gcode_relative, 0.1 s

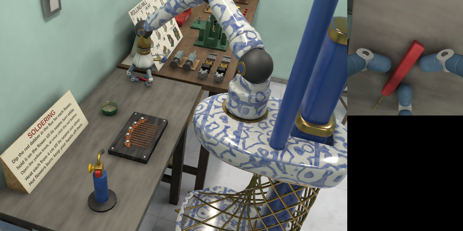R 527 -223 -1, 0 1 -100, 17 99 1, 37, tips 0 -27 132, 23 13 132, -23 13 132. Base. Camera 59 994 821, 20 -77 -61, -95 -30 6

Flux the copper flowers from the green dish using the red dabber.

G91 G1 X0.0 Y0.0 Z0.0 A0.0 B0.0 C0.0 S35.3
M100 (thumb) 0.0 3.2 0.2
M100 (index) -2.2 -0.4 -0.1
M100 (middle) 2.1 -1.0 0.0
